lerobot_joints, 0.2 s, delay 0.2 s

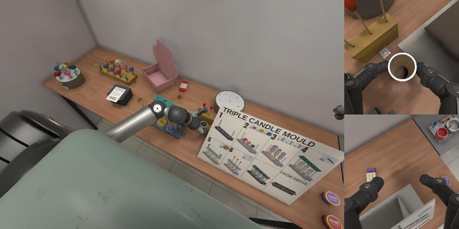R joints 123 51 -122 112 -78 -20 -94, 601 -378 1133, 48 -33 -81, -49 -87 6, 52, tips 0 -36 145, 23 103 129, 0 34 146, -23 103 129. L joints 7 27 -24 111 -49 -46 133, 520 68 879, 49 -45 -74, -71 -70 -5, 33, tips 0 27 145, 23 -88 140, 0 -24 146, -23 -88 140. Torso joints 819. Base. Head 29 56. Camera 117 33 1533, 49 27 -83, 48 -88 0
{"right_j1.pos": 122.8, "right_j2.pos": 51.5, "right_j3.pos": -122.2, "right_j4.pos": 112.3, "right_j5.pos": -78.2, "right_j6.pos": -19.9, "right_j7.pos": -94.4, "right_grip.pos": 42, "right_thumb_x.pos": 0.0, "right_thumb_y.pos": -35.8, "right_thumb_z.pos": 145.0, "right_index_x.pos": 23.0, "right_index_y.pos": 102.5, "right_index_z.pos": 129.3, "right_middle_x.pos": 0.0, "right_middle_y.pos": 34.3, "right_middle_z.pos": 146.3, "right_ring_x.pos": -23.0, "right_ring_y.pos": 102.6, "right_ring_z.pos": 129.3, "left_j1.pos": 6.9, "left_j2.pos": 26.9, "left_j3.pos": -24.4, "left_j4.pos": 111.2, "left_j5.pos": -49.3, "left_j6.pos": -45.8, "left_j7.pos": 132.5, "left_grip.pos": 26, "left_thumb_x.pos": 0.0, "left_thumb_y.pos": 27.3, "left_thumb_z.pos": 144.5, "left_index_x.pos": 23.0, "left_index_y.pos": -88.0, "left_index_z.pos": 140.1, "left_middle_x.pos": 0.0, "left_middle_y.pos": -23.7, "left_middle_z.pos": 145.8, "left_ring_x.pos": -23.0, "left_ring_y.pos": -88.0, "left_ring_z.pos": 140.1, "t1.pos": 818.8, "forward.pos": 0.0, "left.pos": 0.0, "turn_left.pos": 0.0, "pan.pos": 28.7, "tilt.pos": 56.1}

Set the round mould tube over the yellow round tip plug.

{"right_j1.pos": 122.8, "right_j2.pos": 51.4, "right_j3.pos": -122.2, "right_j4.pos": 112.3, "right_j5.pos": -78.2, "right_j6.pos": -19.9, "right_j7.pos": -94.3, "right_grip.pos": 42, "right_thumb_x.pos": 0.0, "right_thumb_y.pos": -35.7, "right_thumb_z.pos": 145.1, "right_index_x.pos": 23.0, "right_index_y.pos": 101.7, "right_index_z.pos": 129.4, "right_middle_x.pos": 0.0, "right_middle_y.pos": 34.4, "right_middle_z.pos": 146.2, "right_ring_x.pos": -23.0, "right_ring_y.pos": 101.7, "right_ring_z.pos": 129.4, "left_j1.pos": 8.6, "left_j2.pos": 29.6, "left_j3.pos": -20.3, "left_j4.pos": 114.2, "left_j5.pos": -57.8, "left_j6.pos": -42.6, "left_j7.pos": 138.9, "left_grip.pos": 15, "left_thumb_x.pos": 0.0, "left_thumb_y.pos": 11.9, "left_thumb_z.pos": 139.9, "left_index_x.pos": 23.0, "left_index_y.pos": -84.1, "left_index_z.pos": 142.9, "left_middle_x.pos": 0.0, "left_middle_y.pos": -0.8, "left_middle_z.pos": 137.5, "left_ring_x.pos": -23.0, "left_ring_y.pos": -84.1, "left_ring_z.pos": 142.9, "t1.pos": 818.9, "forward.pos": 0.0, "left.pos": 0.0, "turn_left.pos": 0.0, "pan.pos": 28.6, "tilt.pos": 56.2}
